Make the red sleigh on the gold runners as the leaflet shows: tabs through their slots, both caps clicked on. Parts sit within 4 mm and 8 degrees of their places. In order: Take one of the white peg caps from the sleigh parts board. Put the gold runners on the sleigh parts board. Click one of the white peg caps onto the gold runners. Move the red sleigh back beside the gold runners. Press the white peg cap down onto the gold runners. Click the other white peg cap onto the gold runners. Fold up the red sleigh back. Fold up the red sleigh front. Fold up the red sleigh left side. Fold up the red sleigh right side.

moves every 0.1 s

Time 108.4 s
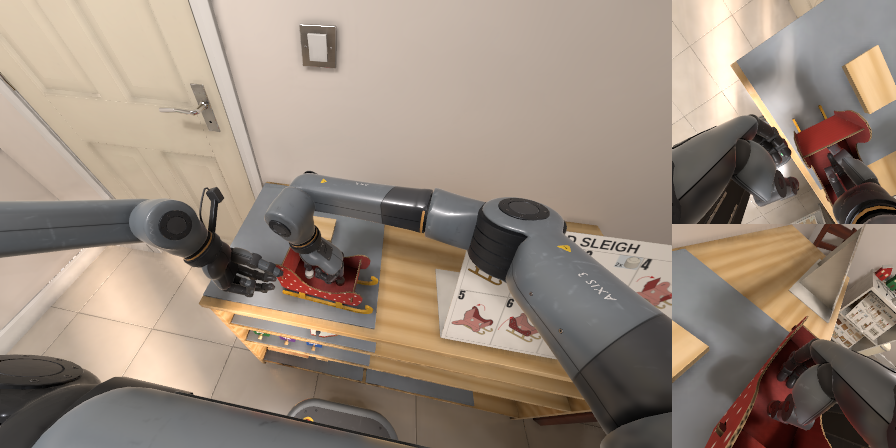C550 R491641332469595506593531482028t516524623i526569625m506569625r487540566e559568302 L467619315588547494547412497029t517476623i526430624m506430624r487460567e380531266 E510550

hold
Rm500505500
hold
Rt501503500i501512502
Rm500505501 L500500501t500503500i500497500m500497500
R503504500499499500500 L496500503t500506500i501494500m500494500
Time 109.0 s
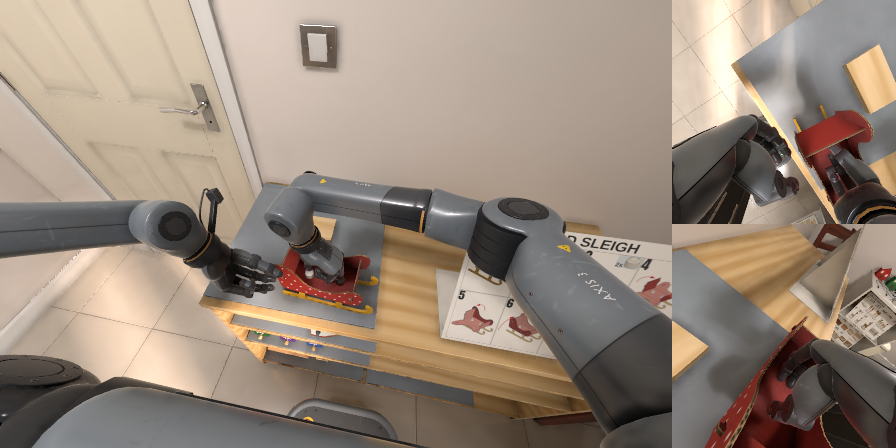C550 R491641332470595506593531482028t516524623i526569625m506569624r487540566e559568302 L467619314588547494547412497029t517476623i526430624m506430624r487460567e380531265 E510550

R503496500 L491501505
R502481499500498500500i501512501m500504501 L481501508
R502465498500496501500t500499500i501507500m500499500 L471501511
R506456496500496502500t500498500i499494499m500497500e516475504 L462501513500501500500
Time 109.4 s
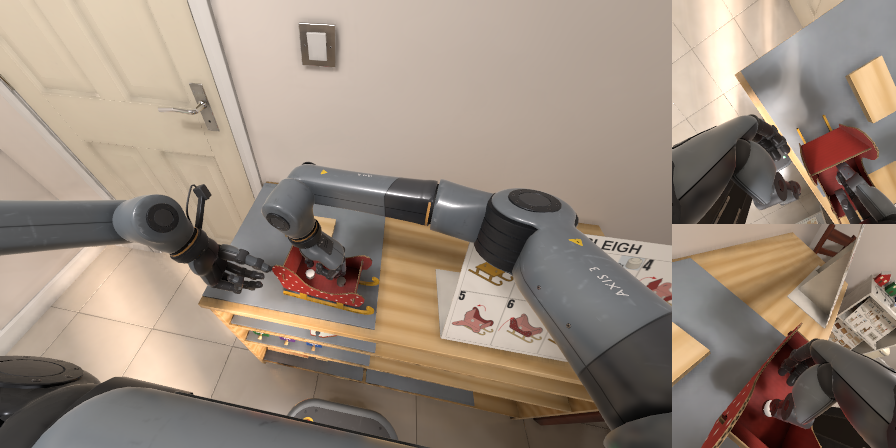C550 R491633330469595505594531485034t517527623i527581626m506574625r487540566e561563302 L459619317588547494547412497041t517482623i526424624m506424624r487460567e380526262 E510550

R513457494500497503500i499490499m500496500e523469503 L458502514
R527465490500498506500i499491499 L460502514
R542474487501499509500t500499500i500495499 L465502513
R551479484501499511500 L476501509
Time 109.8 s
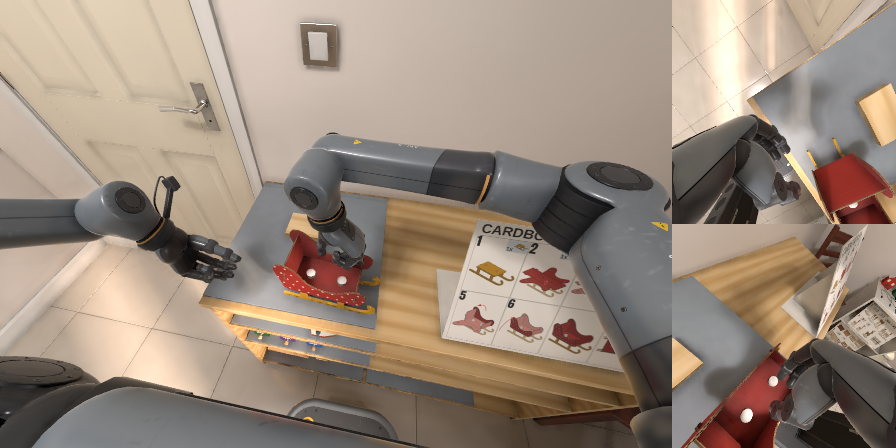C550 R502617327461592506591539489029t517525623i526571625m506570625r487540566e579553301 L442619323588546492546411497041t517482623i526424624m506424624r487460567e382522260 E510550

R552480483500499512500 L486500506501501501500
R548482484500500511500 L493500502
R543484486500500509500 L497501501500500500500
R532488490500500507500 L499501500
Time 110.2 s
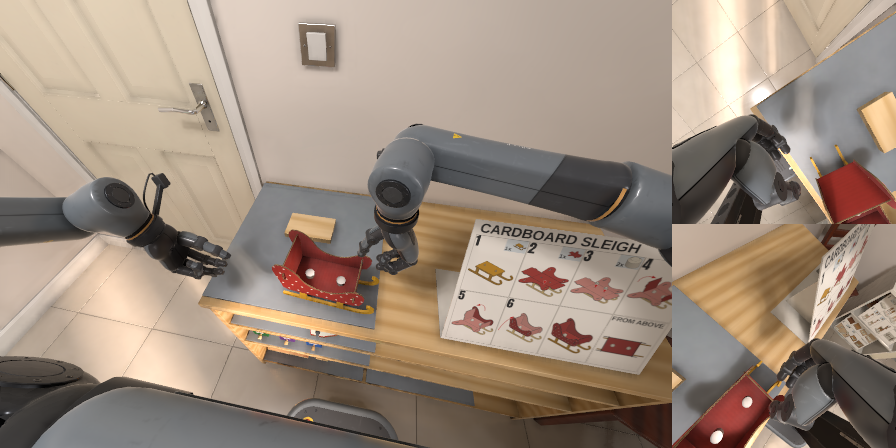C550 R522608320447584507584554490029t517524623i526570625m506570625r487540566e605550286 L438619325588547492547412496041t517482623i526424624m506424624r487460567e381522260 E510550

R520493494500500505500
R509497497
hold
hold
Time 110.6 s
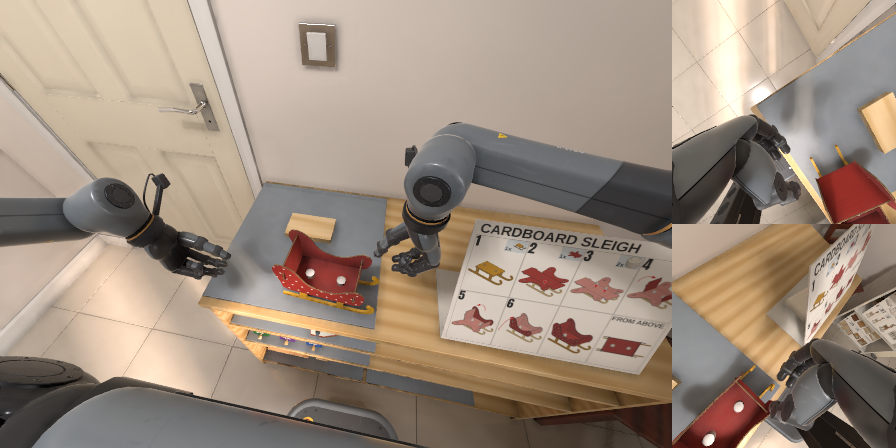C550 R527606319443582507581558490029t517524623i526570625m506570625r487540566e611549279 L438620325588547492547412496041t517482623i526424624m506424624r487460567e382522260 E510550

hold
hold
hold
hold
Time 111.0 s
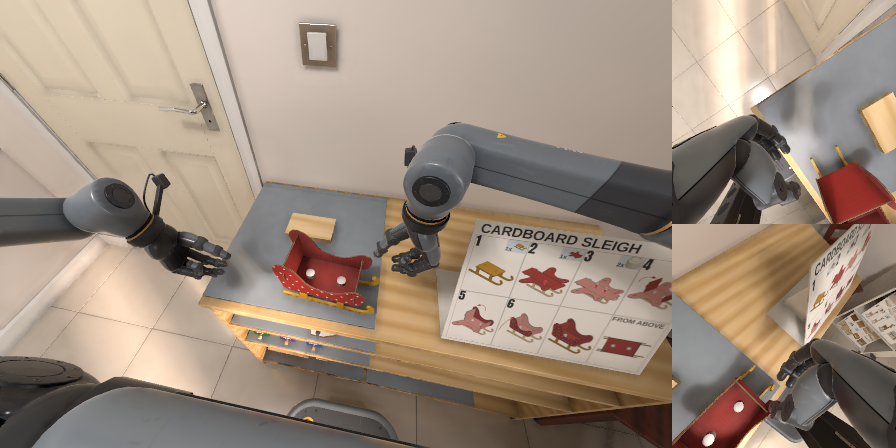C550 R527606319443582507581557490029t517524623i526570625m506570625r487540566e611549279 L438620325588547492547412496041t517482623i526424624m506424624r487460567e382522260 E510550

L500499499
hold
hold
L500500499
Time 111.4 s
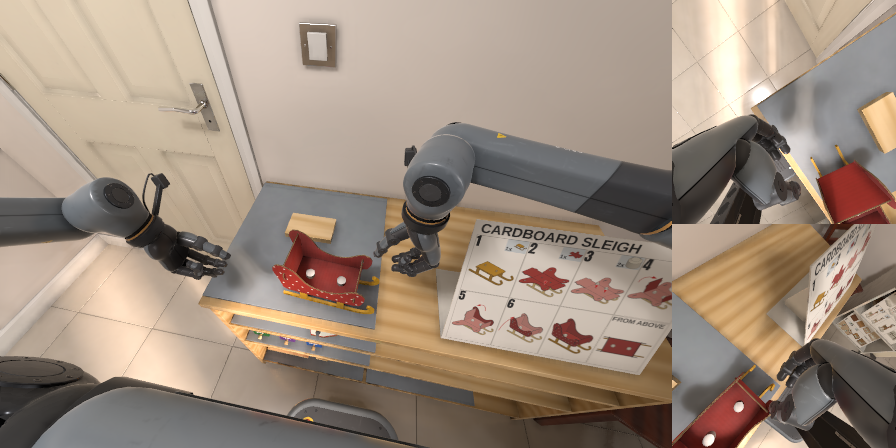C550 R527606319443582507581557490029t517524623i526570625m506570625r487540566e611549279 L438619324588547492547412496041t517482623i526424624m506424624r487460567e382521260 E510550

hold
hold
hold
hold
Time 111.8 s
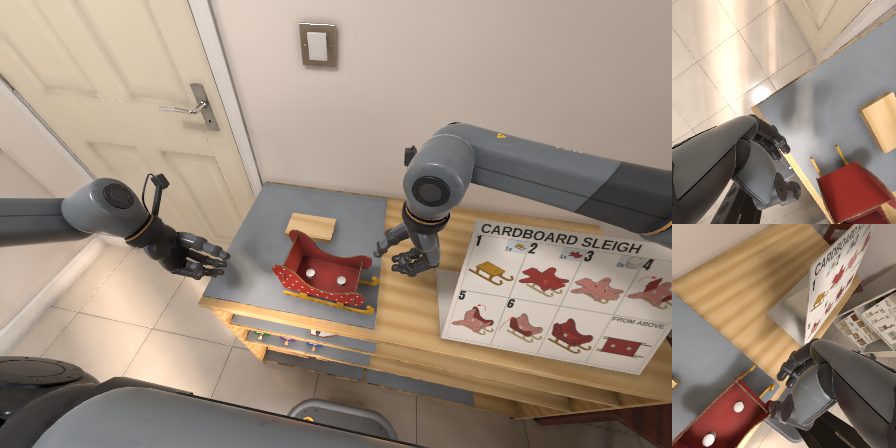C550 R527606319443582507581557490029t517524623i526570625m506570625r487540566e611549279 L438619324588547492547412496041t517482623i526424624m506424624r487460567e382521260 E510550

hold
hold
hold
hold
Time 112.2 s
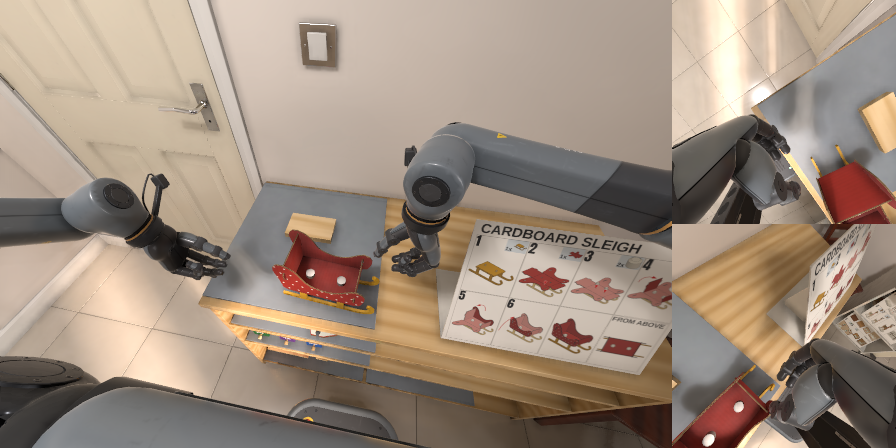C550 R527606319443582507581557490029t517524623i526570625m506570625r487540566e611549279 L438619324588547492547412496041t517482623i526424624m506424624r487460567e382521260 E510550

done
